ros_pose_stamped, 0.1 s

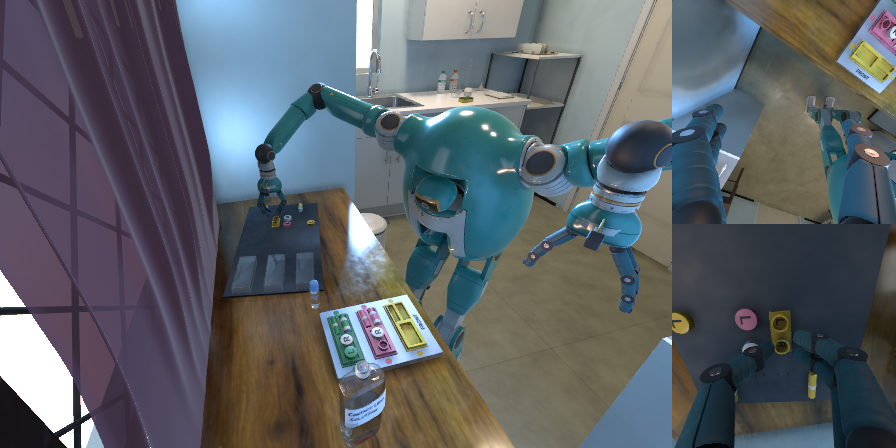R 366 -560 64, 0 0 -100, 78 -62 0, 20, tips 0 -19 146, 12 18 146, -12 18 147. L 340 398 303, 0 0 -100, 0 -100 0, 126, tips 0 75 145, 12 -74 147, -12 -74 147. Base. Camera 935 433 689, -57 -63 -53, -73 68 -2
right_pose: {position: {x: 0.3663, y: -0.5596, z: 0.0642}, orientation: {x: -0.900, y: -0.436, z: -0.001, w: 0.001}}
right_gripper: {position: 0.0204}
right_thumb: {thumb_x: 0.0000, thumb_y: -0.0193, thumb_z: 0.1458}
right_index: {index_x: 0.0115, index_y: 0.0181, index_z: 0.1465}
right_middle: {middle_x: -0.0115, middle_y: 0.0182, middle_z: 0.1468}
left_pose: {position: {x: 0.3405, y: 0.3978, z: 0.3030}, orientation: {x: 1.000, y: 0.000, z: 0.000, w: 0.000}}
left_gripper: {position: 0.1261}
left_thumb: {thumb_x: 0.0000, thumb_y: 0.0751, thumb_z: 0.1454}
left_index: {index_x: 0.0115, index_y: -0.0741, index_z: 0.1465}
left_middle: {middle_x: -0.0115, middle_y: -0.0741, middle_z: 0.1465}
base: {forward: 0.0000, left: 0.0000, turn_left: 0.000}

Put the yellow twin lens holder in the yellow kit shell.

right_pose: {position: {x: 0.3659, y: -0.5602, z: 0.0487}, orientation: {x: -0.900, y: -0.436, z: -0.001, w: 0.001}}
right_gripper: {position: 0.0205}
right_thumb: {thumb_x: 0.0000, thumb_y: -0.0193, thumb_z: 0.1459}
right_index: {index_x: 0.0115, index_y: 0.0190, index_z: 0.1464}
right_middle: {middle_x: -0.0115, middle_y: 0.0178, middle_z: 0.1465}
left_pose: {position: {x: 0.3405, y: 0.3977, z: 0.3029}, orientation: {x: 1.000, y: 0.000, z: 0.000, w: 0.000}}
